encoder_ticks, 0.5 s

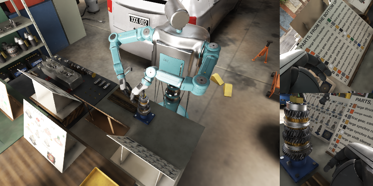R joints 47 71 -70 118 73 -28 32, 402 -200 131, -17 47 -87, 94 34 0, 28, tips 15 17 125, 15 76 126, 6 43 74. L joints 89 13 -85 98 51 -76 63, 499 -51 256, 0 0 -100, -91 40 0, 44, tips 7 -18 124, 24 -77 125, 6 -77 125. Torso joints 347. Base. Camera 1075 395 1105, -54 -40 -74, -56 83 -4
2582,2856,1254,3387,2883,1725,2410,28,15,17,125,15,76,126,6,43,74,3058,2191,1079,3158,2630,1179,2769,44,7,-18,124,24,-77,125,6,-77,125,347,0,0,2048

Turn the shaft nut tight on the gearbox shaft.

2582,2855,1254,3387,2881,1726,2411,28,15,17,125,15,76,126,6,43,74,3059,2168,1066,3206,2605,1115,2874,45,19,-17,124,24,-77,125,6,-77,125,348,0,0,2048
